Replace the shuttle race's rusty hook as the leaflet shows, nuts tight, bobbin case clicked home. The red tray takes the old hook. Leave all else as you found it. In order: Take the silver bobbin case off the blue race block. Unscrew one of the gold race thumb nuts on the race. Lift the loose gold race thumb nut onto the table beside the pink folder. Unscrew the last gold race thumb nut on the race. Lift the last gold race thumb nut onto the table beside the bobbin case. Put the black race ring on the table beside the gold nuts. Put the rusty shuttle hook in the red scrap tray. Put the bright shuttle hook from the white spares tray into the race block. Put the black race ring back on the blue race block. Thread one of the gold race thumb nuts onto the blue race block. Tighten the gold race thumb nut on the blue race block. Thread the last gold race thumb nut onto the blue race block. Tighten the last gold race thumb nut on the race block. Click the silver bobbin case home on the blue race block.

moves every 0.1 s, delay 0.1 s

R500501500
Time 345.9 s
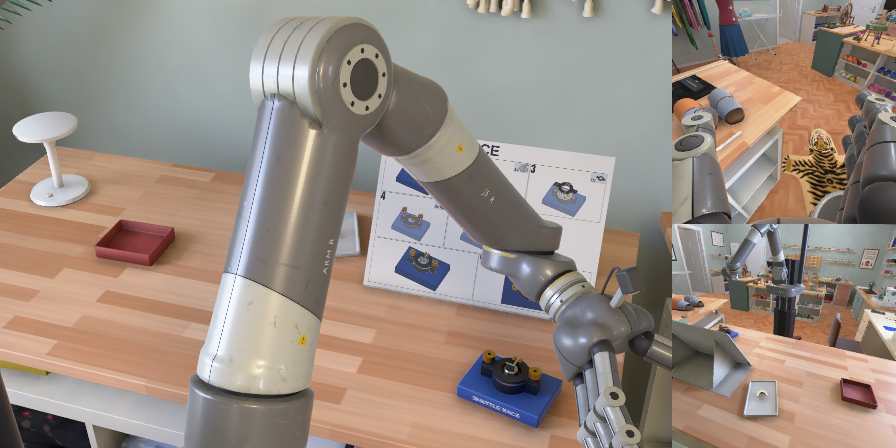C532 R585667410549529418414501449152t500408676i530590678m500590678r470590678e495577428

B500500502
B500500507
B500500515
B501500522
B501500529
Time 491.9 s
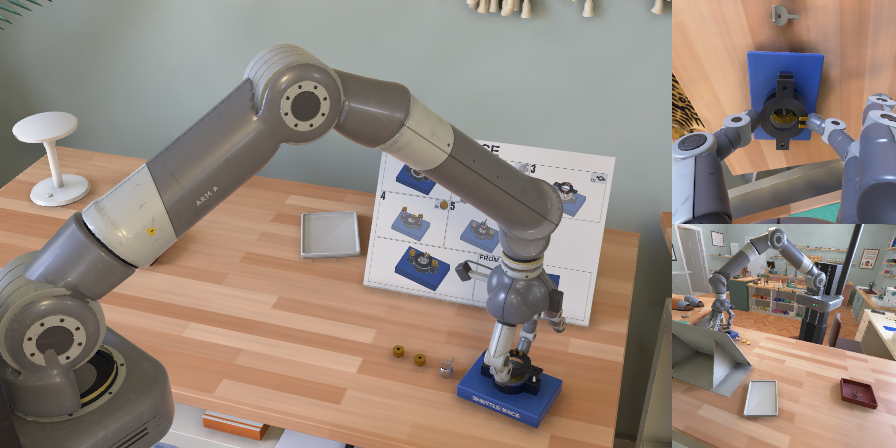C532 R562731513501600502556498583052t500461675i530602674m500536678r470609670e495608479

R503504501
R503504501
R503504501
R503504501
hold
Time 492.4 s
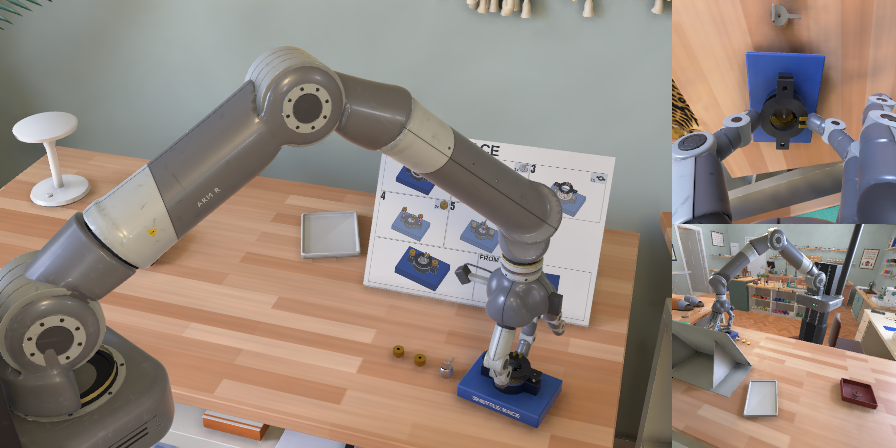C532 R562732513501600502556498583052t500461675i530602674m500536678r470609670e495608479

hold
hold
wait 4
R503504501
R503507501
R503508501
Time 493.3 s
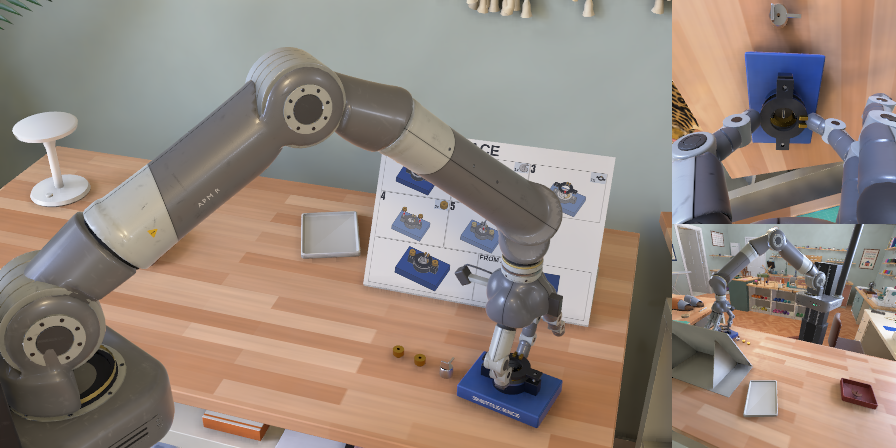C532 R562733513501600502556498583052t500461675i530602674m500536678r470609670e495609479

R503508501t500510499i500505497m500485497r500499500
Rt500503499i500502499m500495499
Rt500499500i500499500m500501500r500501500
Rt500498500i500499501m500502500
Rt500497500m500503500
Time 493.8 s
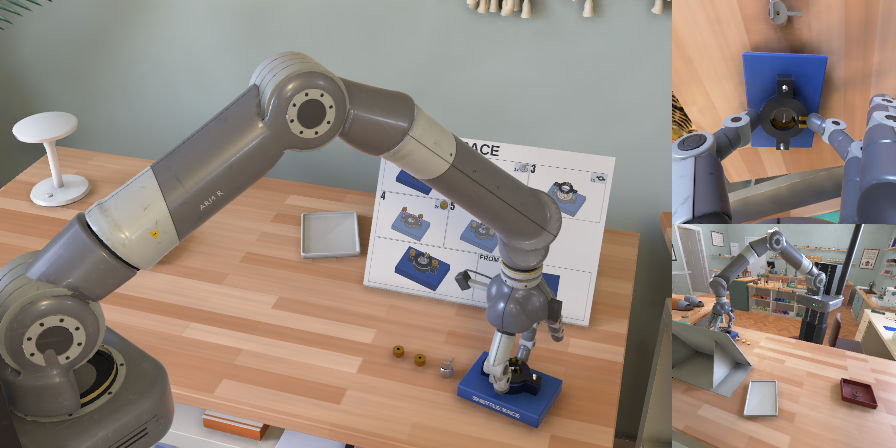C532 R562735513501600502556498583054t500460676i530603673m500537678r470608670e496610479

Rt500496500m500504500
R502502501t500494500i500510493m500506500r500508495
Rt500496500i500511492r500512491
Ri500511492r500512491
Ri500513490r500508493
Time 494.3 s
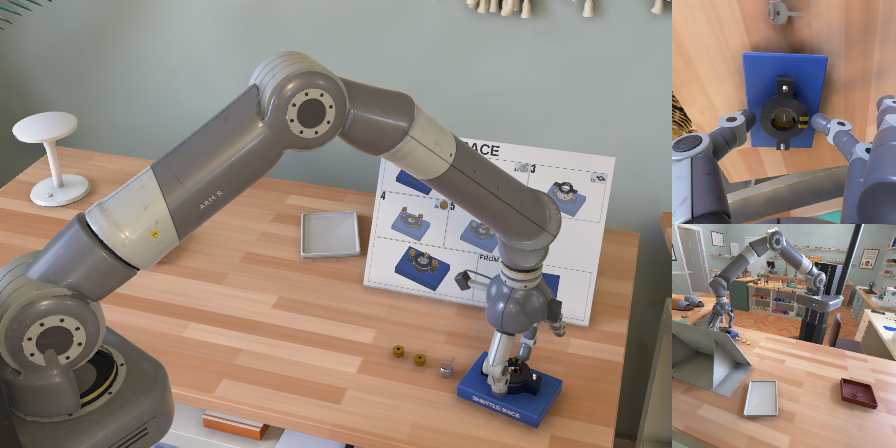C532 R562735513501600502556498583066t500454676i530612667m500544678r470617663e496610479

Ri500511491r500505496
Rr500503497
hold
Ri500502498r500501499
hold
R503501501
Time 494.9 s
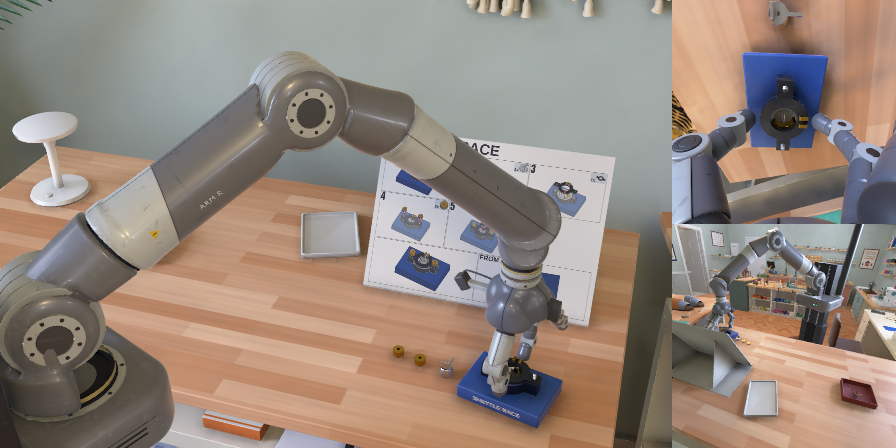C532 R562735513501600502556498583067t500454676i530624657m500544678r470624657e496610479

R502492502
R498483503t500504500m500496500
R485482510t500512500m500488500
R471488518
R462494524t500512500m500488500
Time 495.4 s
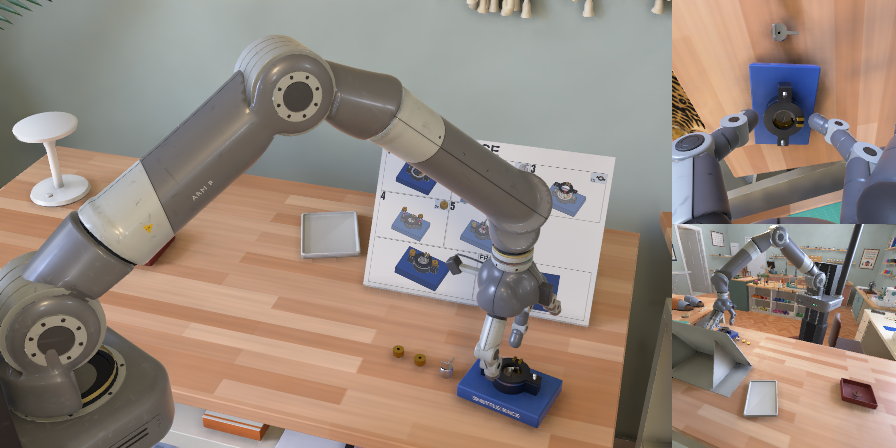C532 R557728516501600502556498583055t500460676i530625657m500538678r470624657e492605479

R459499526498499501500t500512500m500488500
R458502525t500502500i500500501m500497500
R459506525t500506499i500496504m500491498r500496504
R466515521t500501500i500499500m500499500r500501500
R474525516t500505499i500499501m500493499r500498501
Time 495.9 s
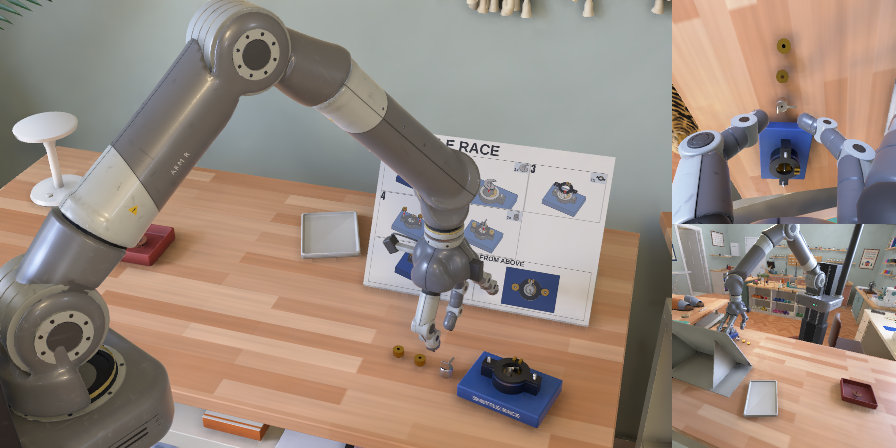C532 R534728530501600501556499583031t500471675i530623659m500525677r470623658e479594486

R486527510t500502500i500503497m500500501r500501499
R496522504t500502500i500503497m500497500
R501513501t500507498i500499500m500490497r500501499
Rt500501500i500503497m500499500r500503497
Rt500504499i500502498m500495498r500501499
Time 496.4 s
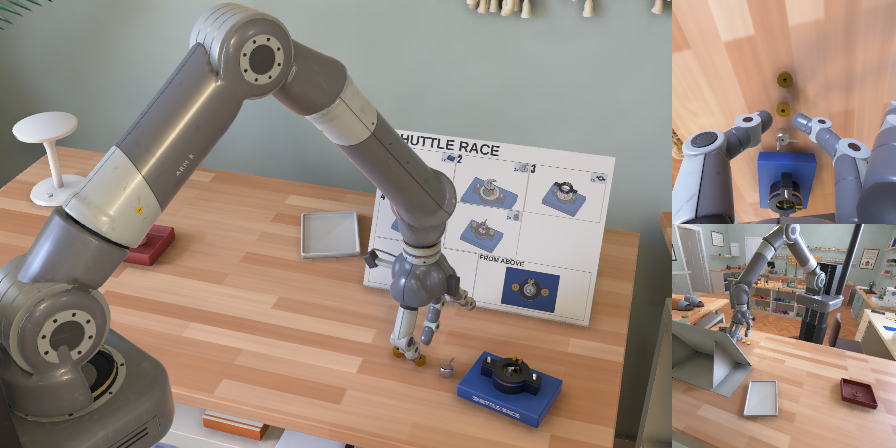C532 R528738533501600500556499583019t500476675i530619662m500517676r470620661e479598491

Rt500498501i500505496m500506502r500505496
R502503500i500505496
R502510500499500501500
R503517500t500499501i500504497
R503518500
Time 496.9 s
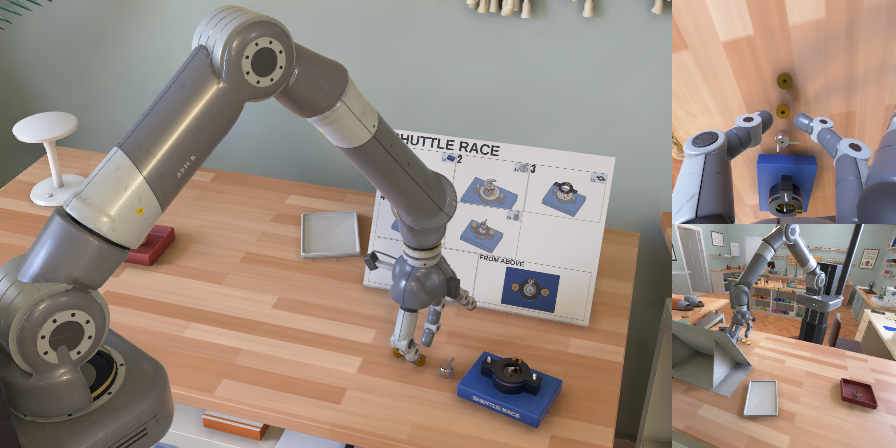C532 R528740533500600500556500583024t500475675i530623658m500522678r470624657e480599491

R502515500
R501510500
hold
R502502500
Rt500505500m500496500
hold
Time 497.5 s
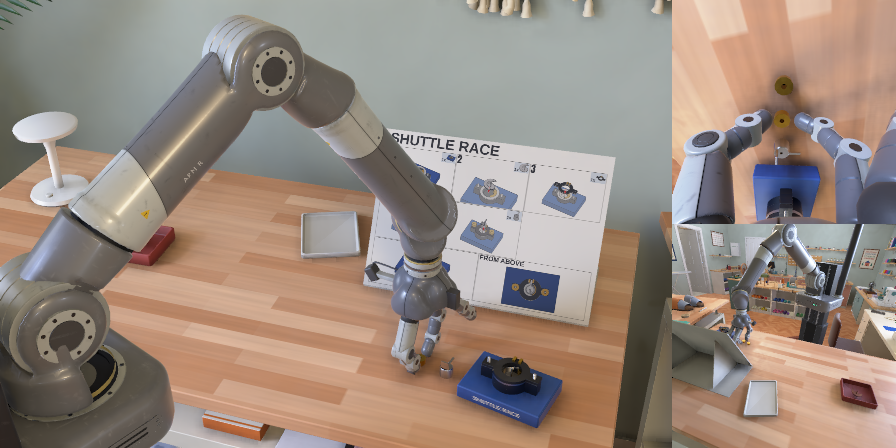C532 R528745533500600500556500583025t500474676i530624658m500523678r470625657e482602493

Rt500505500m500495500
Rt500502500m500498500
Rt500506498i500499501m500492497r500497502
Rt500511496i500495504m500484494r500494505
Rt500514494i500491507m500480491r500493506
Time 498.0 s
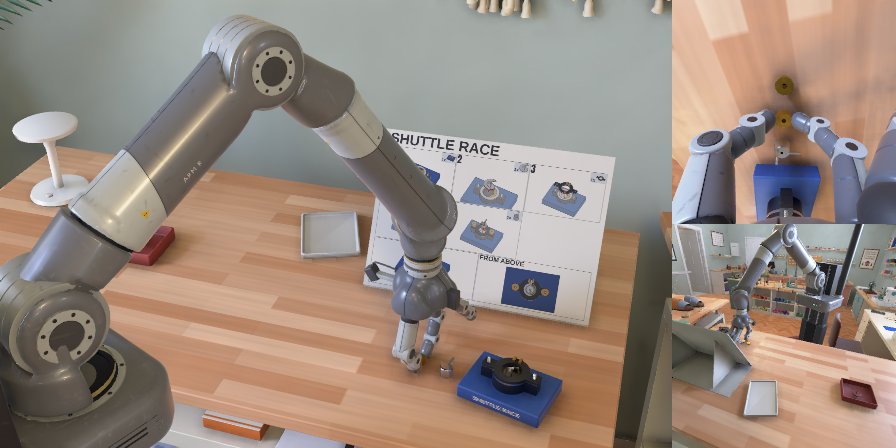C532 R528745533500600500556500583016t500479676i530624658m500518678r470624658e482602493

Ri500492507m500481492r500492506
Ri500492506r500492506
Ri500492505m500481492r500492506
Ri500492505m500480492r500492505
Ri500492505r500492505
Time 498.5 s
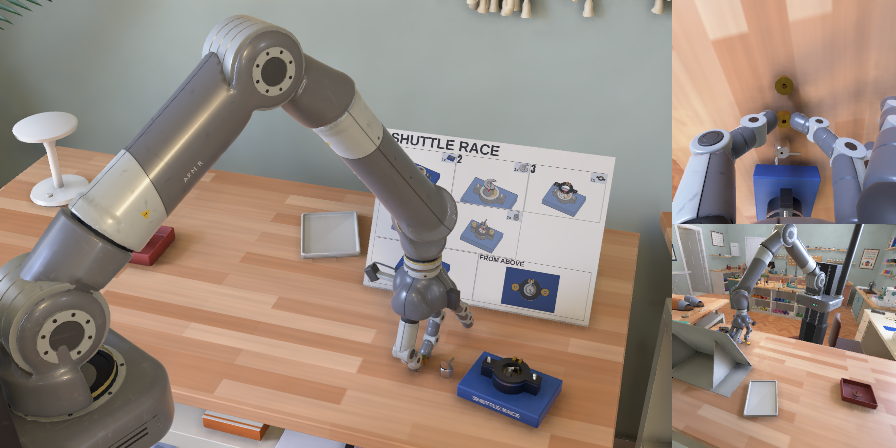C532 R528745533500600500556500583013t500481675i530611668m500517677r470612667e482602493

Ri500492505r500492505
R502498500i500493504r500492505
R502491500
R502482500500499500500
R503473499500498501500t500512496i500497501
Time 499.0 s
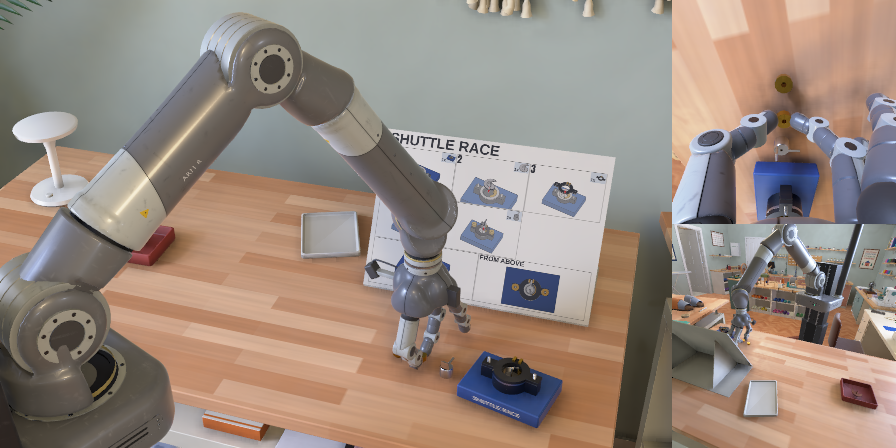C532 R528743533500600500556500583013t500481675i530600674m500517677r470600674e481601492

R511469494500487501500e469477508
R524471487500469501500
R533481482500457501500i500497501m500481492
R536493480499453500500
R535501481499452500500t500511496m500483493
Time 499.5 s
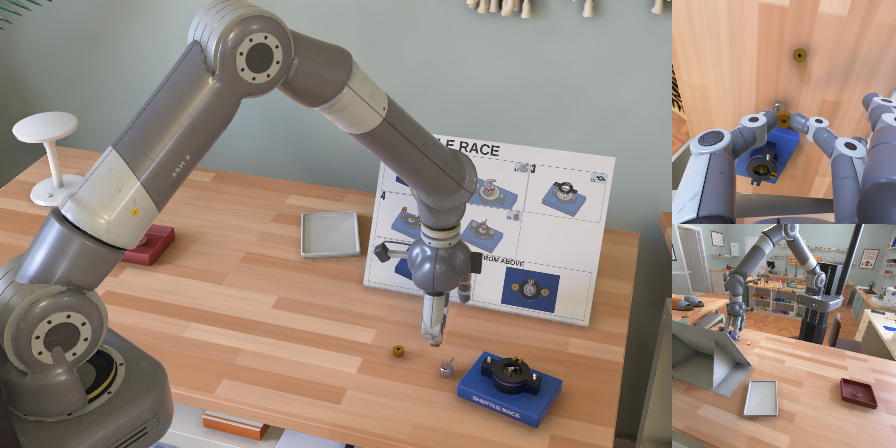C532 R536727528500600500517500599013t500481675i530597676m500517677r470599675e482595483

R534502482500453501500
R534502482500454501500
R534503482500455500500
R533503483500456499500
R533502483500457500500
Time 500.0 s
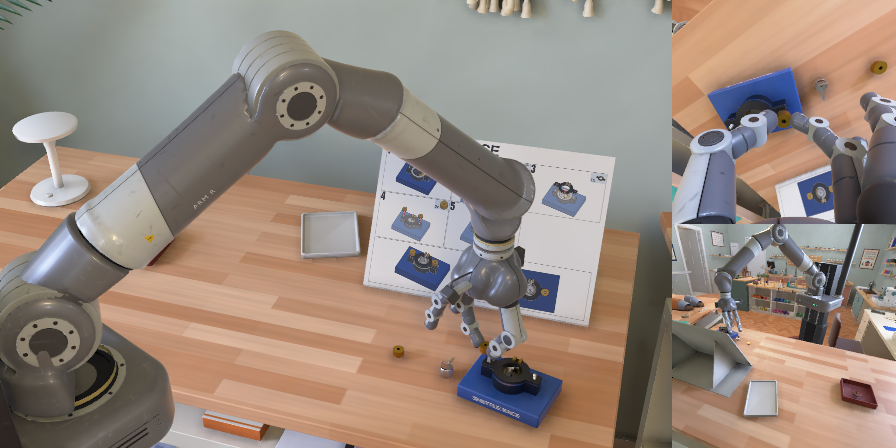C532 R554727517499600500433500574013t500481675i530595676m500517677r470599675e494602470

R533502483500456500500e502500494
R530502485500460500500e503500488
R524502489500470500500e499496494
R516503494500481499500
R509504499500492499500
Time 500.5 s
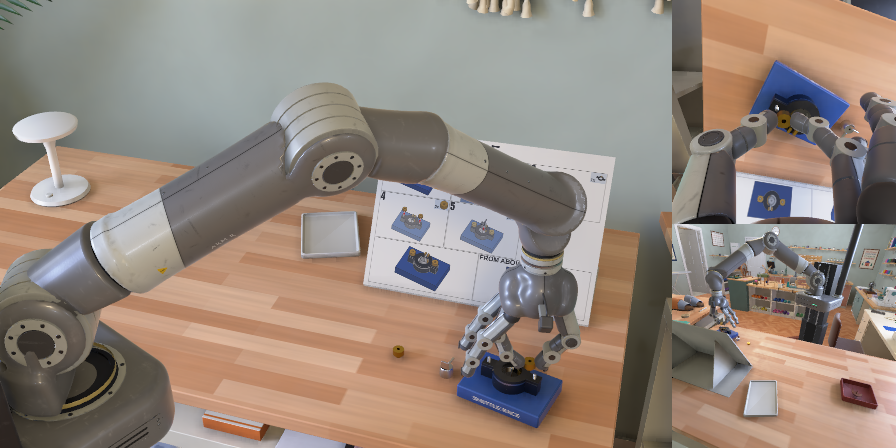C532 R569727508499600500400499508013t500481675i530595676m500517677r470599675e504613456

R504504501
R503503501500500500500
hold
hold
hold
hold
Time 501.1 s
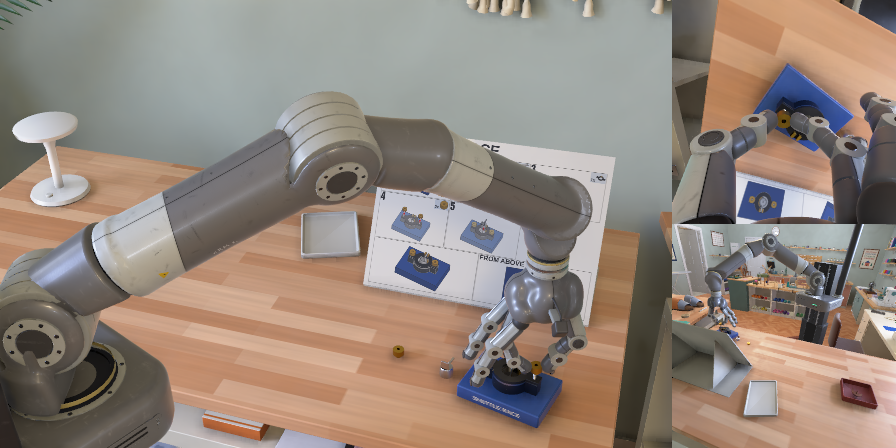C532 R570729508501600500400501501013t500481675i530595676m500517677r470599675e505615455

R503503502
R502505502
R502505501500499501500
R503505501
R504505501
R503506502
